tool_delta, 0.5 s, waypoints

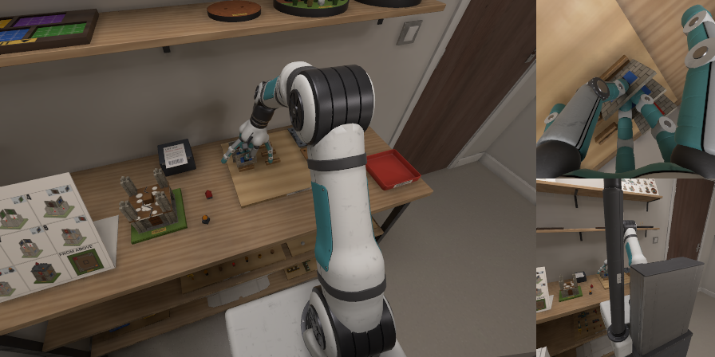R -80 628 653, -33 95 -1, -29 -9 95, 2, tips 0 -8 147, 89 -29 145, 6 7 149, -6 7 147, -89 -29 145. Base. Head -18 49. Camera 717, 0 76 65, 100 0 0

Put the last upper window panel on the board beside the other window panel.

R502501506502504503498t500511494i500500500m490486490r508493494l500500500 B500500500 E501500
